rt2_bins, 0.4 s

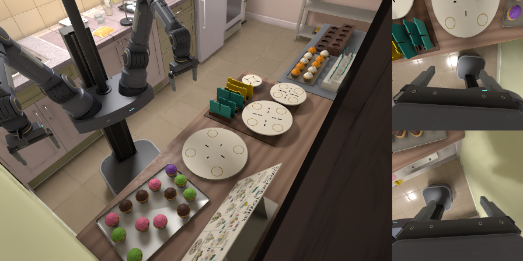R 399 -386 272, 0 0 -100, 0 -100 0, 110. L 414 264 283, 0 0 -100, 0 -100 0, 110. Base. Camera 1225 -255 988, -56 39 -73, 61 79 -4

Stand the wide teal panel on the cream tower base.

0 128 129 128 128 128 128 0 128 129 128 128 128 128 0 163 171 145
